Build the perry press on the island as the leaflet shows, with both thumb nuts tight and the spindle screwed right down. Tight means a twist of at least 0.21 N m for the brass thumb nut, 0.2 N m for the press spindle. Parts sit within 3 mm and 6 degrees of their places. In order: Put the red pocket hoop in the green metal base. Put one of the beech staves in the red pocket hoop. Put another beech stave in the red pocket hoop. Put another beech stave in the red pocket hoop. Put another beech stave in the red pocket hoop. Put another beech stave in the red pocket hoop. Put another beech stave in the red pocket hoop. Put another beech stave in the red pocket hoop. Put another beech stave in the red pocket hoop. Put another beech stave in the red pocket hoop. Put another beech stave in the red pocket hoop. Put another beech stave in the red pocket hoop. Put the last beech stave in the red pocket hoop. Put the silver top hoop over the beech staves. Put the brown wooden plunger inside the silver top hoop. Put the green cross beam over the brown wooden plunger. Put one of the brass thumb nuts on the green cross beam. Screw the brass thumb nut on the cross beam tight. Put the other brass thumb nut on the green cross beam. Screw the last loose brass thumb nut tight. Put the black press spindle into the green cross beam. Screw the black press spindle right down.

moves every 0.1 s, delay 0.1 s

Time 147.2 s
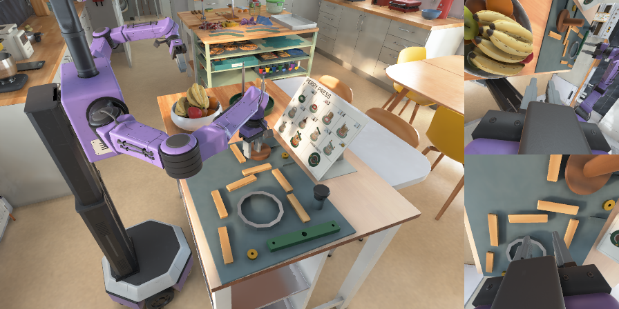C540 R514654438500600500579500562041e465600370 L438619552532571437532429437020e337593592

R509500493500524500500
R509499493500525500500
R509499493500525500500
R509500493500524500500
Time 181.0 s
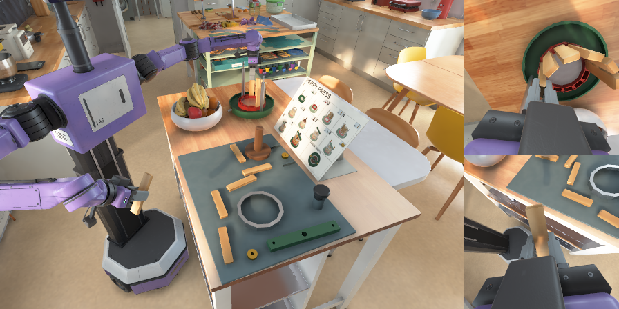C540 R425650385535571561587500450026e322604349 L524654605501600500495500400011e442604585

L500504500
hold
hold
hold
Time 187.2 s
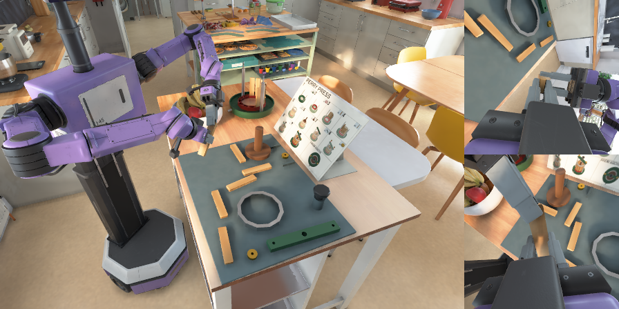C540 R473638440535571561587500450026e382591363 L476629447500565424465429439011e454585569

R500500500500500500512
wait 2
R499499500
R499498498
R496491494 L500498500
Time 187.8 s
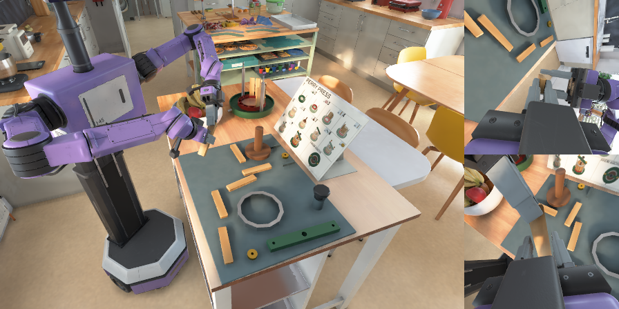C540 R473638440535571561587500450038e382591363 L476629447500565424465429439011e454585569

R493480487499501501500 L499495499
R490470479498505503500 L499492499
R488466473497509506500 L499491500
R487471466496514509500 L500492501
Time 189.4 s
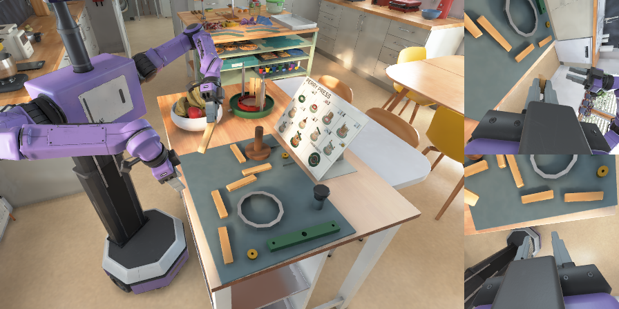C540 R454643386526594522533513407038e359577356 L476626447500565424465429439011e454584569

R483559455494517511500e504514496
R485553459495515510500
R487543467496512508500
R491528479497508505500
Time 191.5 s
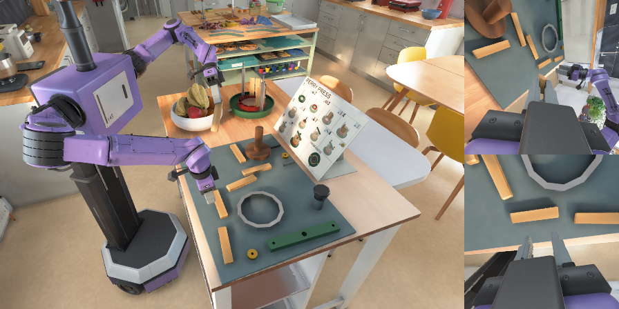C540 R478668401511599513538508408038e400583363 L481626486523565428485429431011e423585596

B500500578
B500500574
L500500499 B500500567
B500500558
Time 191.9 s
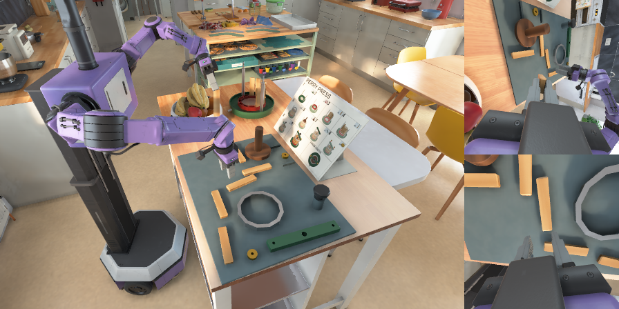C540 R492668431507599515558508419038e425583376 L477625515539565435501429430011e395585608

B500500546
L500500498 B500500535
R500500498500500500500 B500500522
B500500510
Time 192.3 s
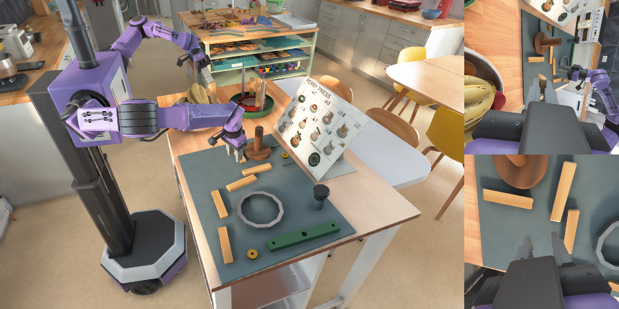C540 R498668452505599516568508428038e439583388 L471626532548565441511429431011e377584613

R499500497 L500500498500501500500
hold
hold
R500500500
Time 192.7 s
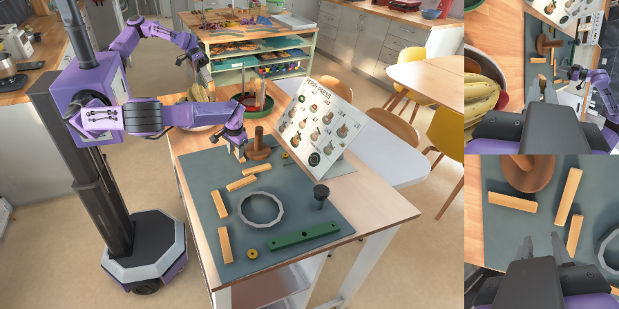C540 R498668453505599516570508429038e441583389 L470626533548565442512429431011e375584613

hold
hold
hold
R502500493499502501503 L504500506502499501500
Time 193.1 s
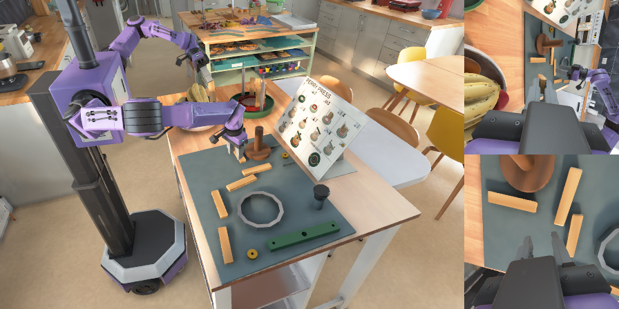C540 R498668453505599516570508429038e441583389 L470626533548565441512429431011e375584613

R504500485497505501500 L510501515505498502500
R508500470494510503500 L520501531509496503500
R510501459491514504500 L529502544514495504500
R512504453490516505500e499499499 L535503555517494505500
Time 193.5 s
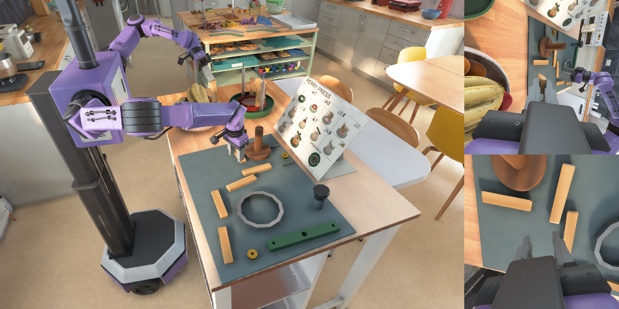C540 R500668449504599513566507425041e440583388 L473626537548569445514432428011e376583613

R511509457490515504500e501501501 L538503559519493506500
R508520468493511503500e504508502 L539503562520492506500
R504528482495506502500e507511505 L540502563520492507500
R502525492 L540502564520492507500
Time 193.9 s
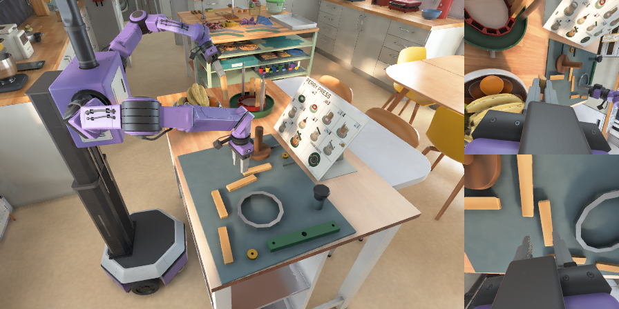C540 R503670435501600502552501415041e440583388 L485627556546581464524449417011e382578609

R501516497 L540501564520492506500
L539501563520492506500e536493476
L538502563520492506500
L537511562520493506500
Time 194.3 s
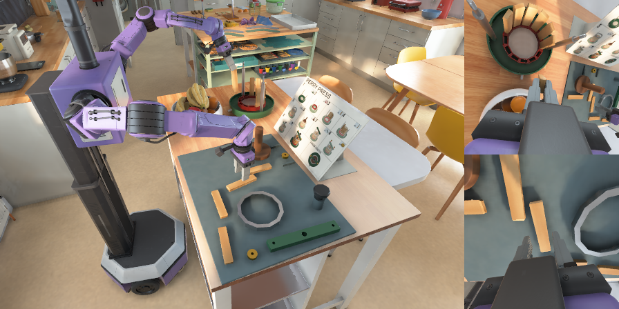C540 R504677433500600500550500414041e442586390 L499628578542590487534471411011e393573601

L536522560519493505500
L531539551517494504500
L525549539513495503500
L515547524509497502500
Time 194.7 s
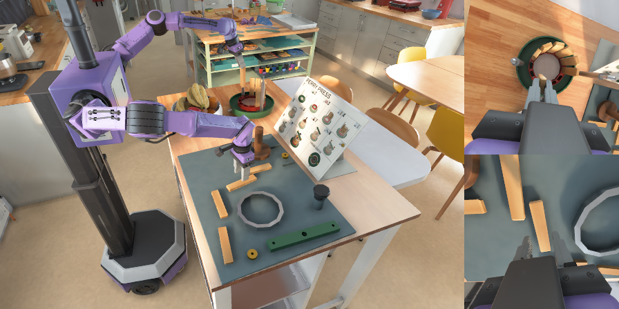C540 R504677433500600500550500414041e442586390 L511634597535593509543492410011e407576592

L507536512
R499500500 L502521504
Le500507503
hold
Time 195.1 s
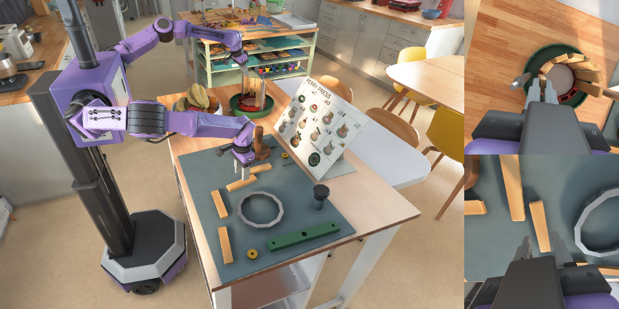C540 R504677433500600500550500414041e442586390 L515647604533593517545500411011e413583589

hold
hold
hold
hold
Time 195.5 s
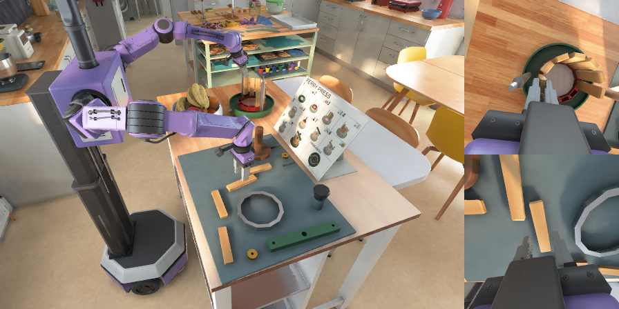C540 R504677433500600500550500414041e442586390 L515648603533593517545500411011e413584590

R500504500 L499502500
R500510500 L499505500500500499500
R500521500 L499511500
R500528500 L499515500
R500527500 L500518500
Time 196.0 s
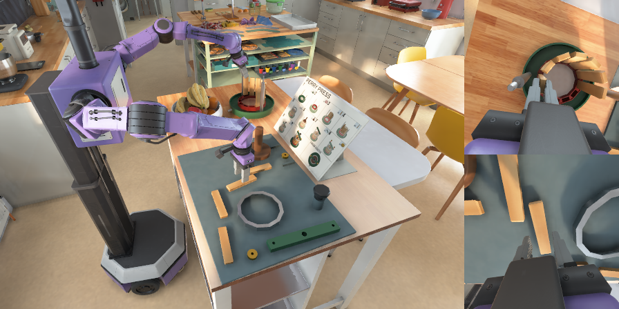C540 R504680433500600500550500414041e443587390 L514649604534593517545500411011e413584590

R500521500 L500517500
R500512500 L499513500
L499507500
hold
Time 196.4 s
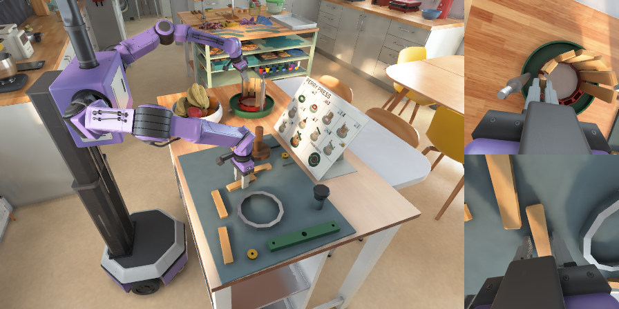C540 R504688433500600500550500414041e444590392 L514655603534592517545500411011e414586590

hold
hold
R500500500500500500460
hold
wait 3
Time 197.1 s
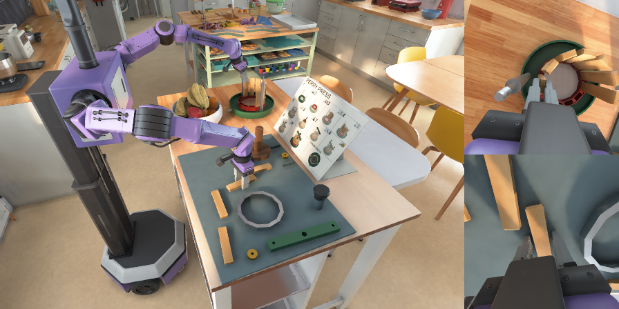C540 R504689433500600500550500414041e445590392 L514656603534592517545499411011e414586590

hold
hold
hold
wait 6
R500492500 L499500500500500501514
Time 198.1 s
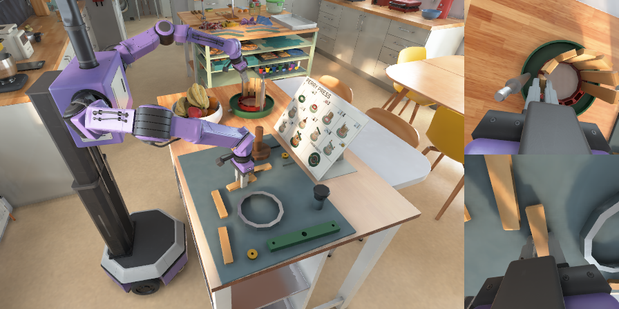C540 R504689433500600500550500414026e445590392 L514656604534592517545499411011e414586590

R499482501e495494494 L499499500500500501509
R498465504502498499500 L499498500
R495450509503496498500 L499494499
R491440519506492497500 L499483499
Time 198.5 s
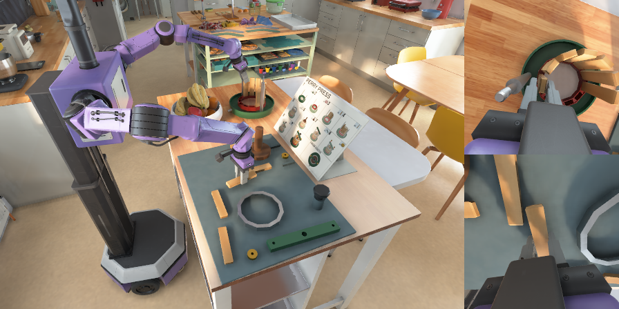C540 R504682434501600501551501414026e443589391 L514656604534593517545500411020e414586590

R487437528508488497500e483478486 L498470497500500499500
R484437535510484496500e483482486 L493456491498501499500
R483438538511483496500e484485487 L488448482495502498500
R483441538511483495500e486487490 L481444470492503497500
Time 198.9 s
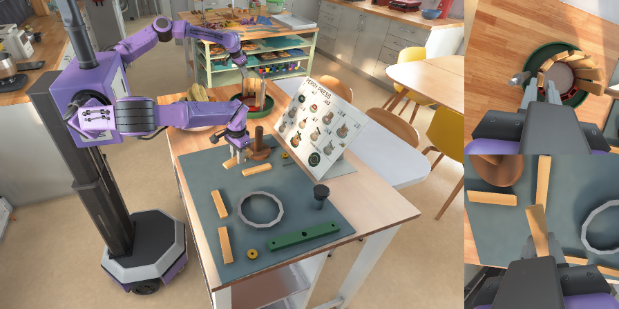C540 R500661443504599510563505422026e437581386 L513645602534593516545499411020e412582590

R482446537510484496500e489489493 L476444462489504497500
R482455537510484495500 L472448454487505496500
R482465537511483495500 L469453449485505496514
R481479540512482495500 L466466444484506496500e463489519
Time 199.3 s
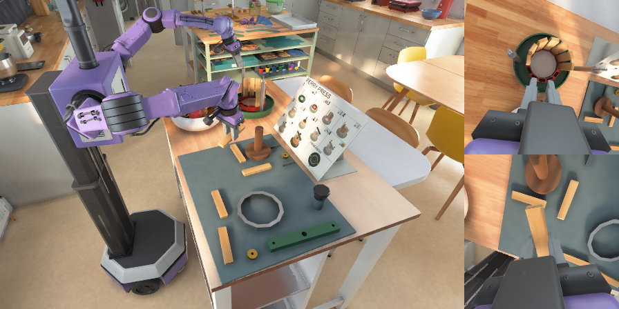C540 R494644455507597523577510436026e433577383 L505627589539592503540486409020e402573595

R481488543513481495500 L463477441483506496500e464497521
R480495545513480494500 L461488438483507495500e466504522
R479497546514480494500 L461494437482507495500
R478498545514480494500 L461497437482507495500
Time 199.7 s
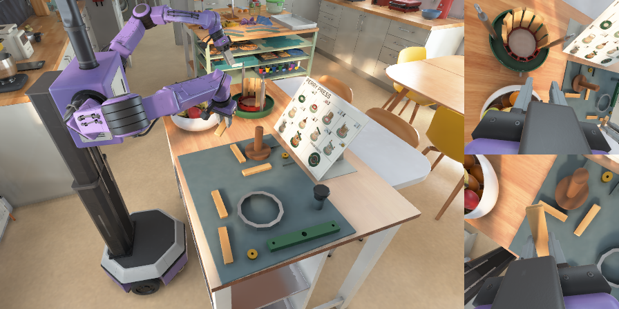C540 R487639469506592538589512457026e433578382 L493619570544588484533467411034e390570601

R477499545514480494500 L460498437482507495500
R477499545514480494500 L460498437482507495500
R477499545514480494500e512515507 L460498437482507495500e479517516
R477498545514480494500e513517508 L460498437481507495500
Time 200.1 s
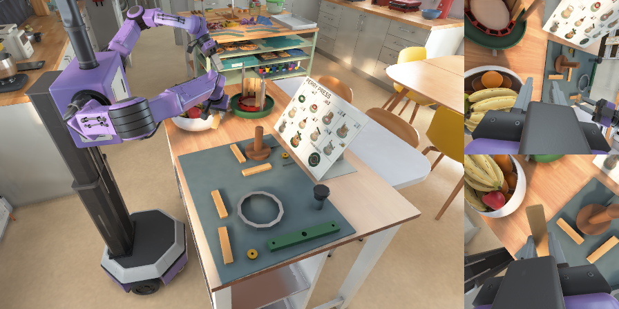C540 R480639485501585553598510481026e436581384 L480619549548580464523449418034e380573607

R477498544514480494500e514518511 L462498440482507495500
R478498543513481494500e514517513 L468501446485506496500
R479498541513482495500 L476504455488505497500
R483499533511485496500 L486506469
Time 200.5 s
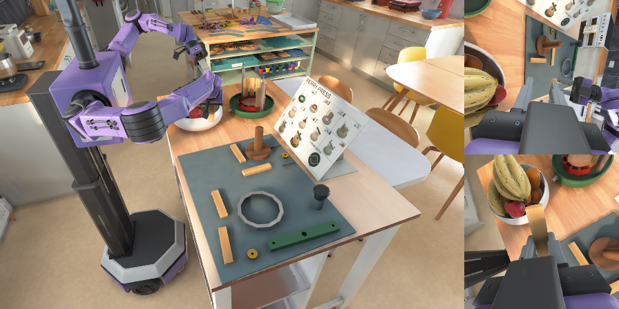C540 R472638499494576564600505504026e441586387 L468618530549569446515433427034e375578611

R488499524508489497500 L493506482496502499500
R493500513 L498504492
hold
hold
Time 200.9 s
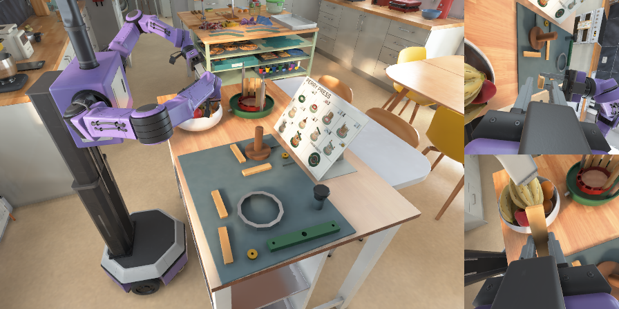C540 R468638507488571570599500517026e444590391 L466620524548566442512429430034e376578611

hold
R500500500
hold
hold
hold
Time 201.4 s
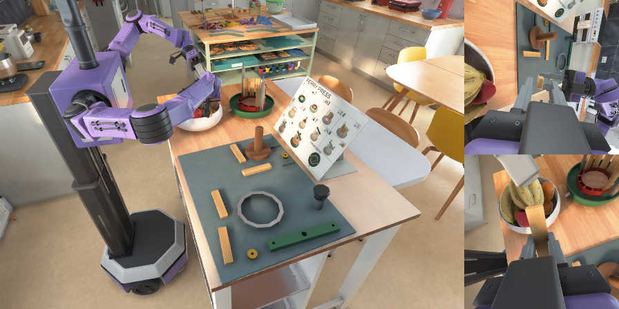C540 R468638507488571570599500517026e444590391 L466620523548566442512429430034e376578611

L500504496
L501508491
L503516484
L504521479
L504520480
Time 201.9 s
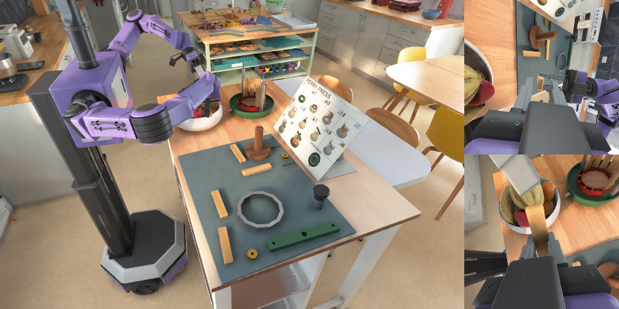C540 R468638507488571570599500517026e444590391 L466622521548566442512429430034e378577610

L502515485
hold
L499503497
hold
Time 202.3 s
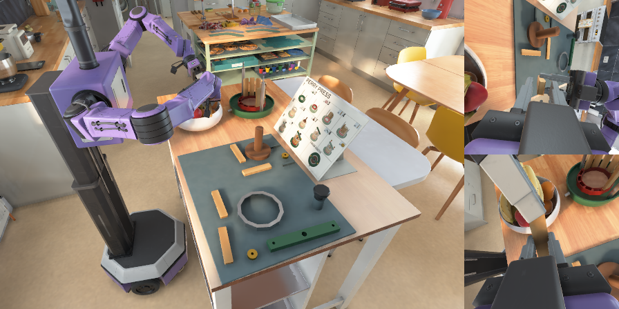C540 R468638507488571570599500517026e444590391 L467628515548566442512429430034e383574606

hold
L500500500
L500500500500500500466
L500500500
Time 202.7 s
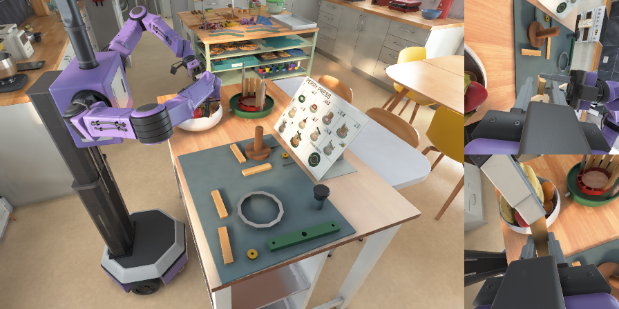C540 R468638507488571570599500517026e444590391 L467628515548566442512429430034e384573606

hold
hold
hold
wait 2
R500500500500500500515
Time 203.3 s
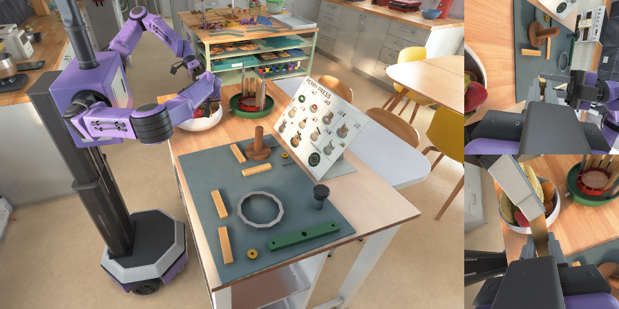C540 R468638507488571570599500517026e444590391 L467628515548566442512429430011e384573606

R499500500500500500512
hold
hold
hold
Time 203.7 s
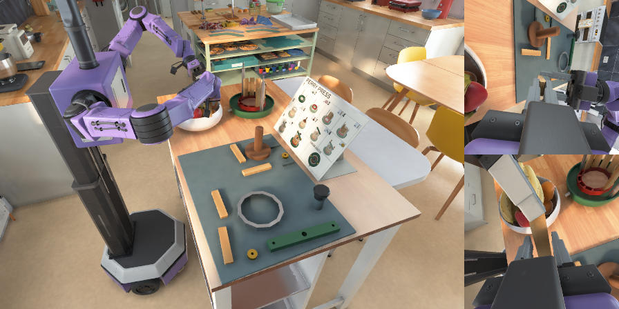C540 R468638507488571570599500517038e444590391 L467628515548566442512429430011e384573606

R501498498
R501496495
R503489485 L501498503
R504484473499500500500 L502497509501498501500
R506484458496499499500 L509495523504495502500
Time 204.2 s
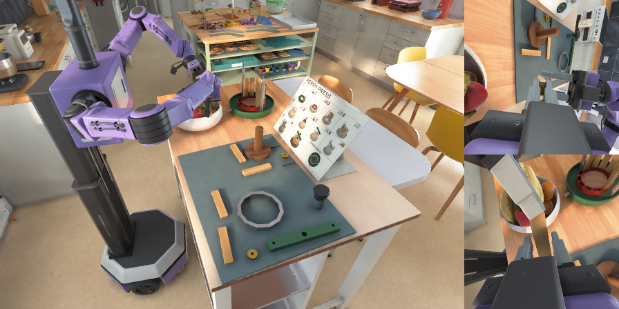C540 R468637506488571570599500517038e443590390 L467628516548566442512429430011e383573606

R508490446493499499500 L515495537508491505500
R509496437490499498500e476501467 L524497550511487507500e496493498
R510500432489500498503 L529500557513485509500e501489494
R510502428488500498500 L533502561515483510500e507486490
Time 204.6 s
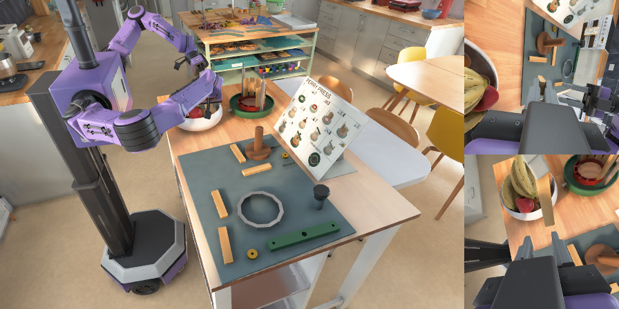C540 R471632490489575565598500517038e436589380 L471627526550571451521435427011e381573607

R510503427488500498500 L534502563516483510500
R510503427487499499500 L533502563516482510500
R510502427487499498500 L532501563516482510500
R510502427487499498500 L532501564516482510500e522485478
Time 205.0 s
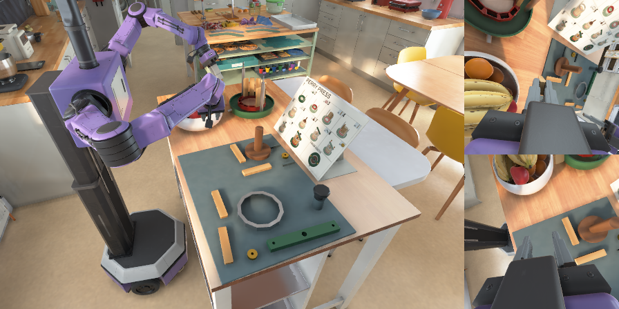C540 R474633466491583555599499517041e427590370 L482627546548584473542451423011e384568603

R510502427487499498500 L532501564516482510500e526489477
R511502426487499499500 L532501564516482509500e529493476
R511501427487500498500 L532501563516482509500e533496473
R511502426487500498500 L531503563516483509500e537501471
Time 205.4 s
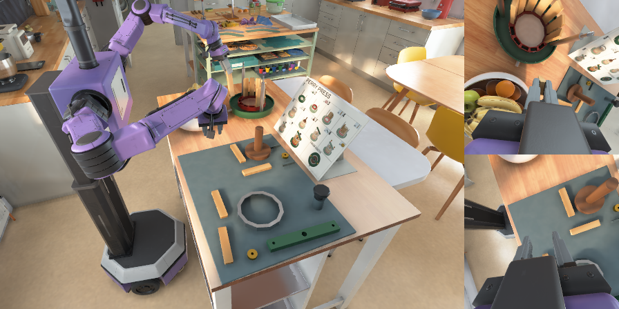C540 R477633442493590543598499518041e418593363 L493628568540591497562471427011e392564595

R510502426487500498500 L530508562516483509500e541508470
R510502426488499498500 L528523558515484509500e543519473
R511503427488499498500 L525537551513485508500
R511510428487499498500 L518546537510489505500
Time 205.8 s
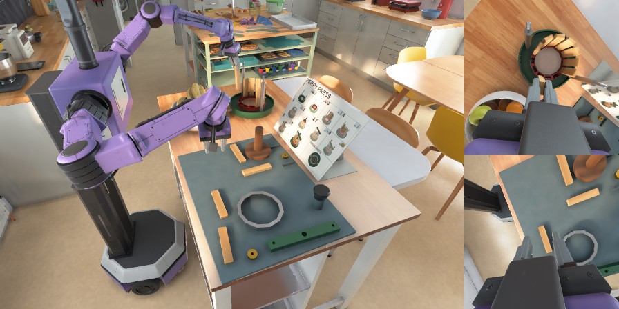C540 R481634417495595530598499518041e412596359 L503630588528594520577490437011e405566586

R511520429487500499500 L512545523507494503500
R509532433488500499500 L505533511
R507542437489500498500 L501520503
R507548442490500498500
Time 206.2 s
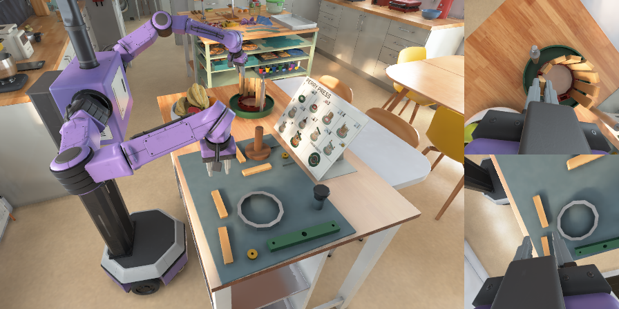C540 R485639394497598517598500519041e408599357 L508645598520593531583500445011e415575581

R507552444490500498500
R507554447491500498500 L500501500
R507557451491500498500
R505558461493500498500
